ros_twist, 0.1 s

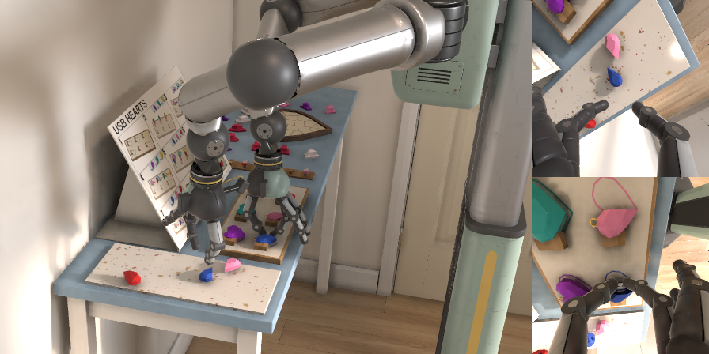R 344 89 833, -7 11 -99, -100 -3 7, 5, tips 0 -13 144, 23 80 144, 0 11 146, -23 82 143. L 430 293 892, 4 -4 -100, -73 68 -5, 33, tips 0 26 145, 23 -103 129, 0 -25 146, -23 -103 129. Base. Camera 77 1500 1669, 17 -88 -44, -97 -22 5

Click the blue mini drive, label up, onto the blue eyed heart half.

right_twist: {linear: {x: -0.002, y: 0.031, z: 0.007}, angular: {x: 0.08, y: 0.06, z: -0.09}}
right_gripper: {position: 0.000}
right_thumb: {thumb_x: 0.000, thumb_y: 0.000, thumb_z: 0.000}
right_index: {index_x: 0.000, index_y: 0.000, index_z: 0.000}
right_middle: {middle_x: 0.000, middle_y: 0.000, middle_z: 0.000}
right_ring: {ring_x: 0.000, ring_y: -0.023, ring_z: 0.007}
left_twist: {linear: {x: 0.000, y: 0.000, z: 0.000}, angular: {x: 0.00, y: 0.00, z: 0.00}}
left_gripper: {position: 0.033}
left_thumb: {thumb_x: 0.000, thumb_y: 0.000, thumb_z: 0.000}
left_index: {index_x: 0.000, index_y: 0.000, index_z: 0.000}
left_middle: {middle_x: 0.000, middle_y: 0.000, middle_z: 0.000}
left_ring: {ring_x: 0.000, ring_y: 0.000, ring_z: 0.000}
cmd_vel: {linear: {x: 0.000, y: 0.000}, angular: {z: 0.00}}
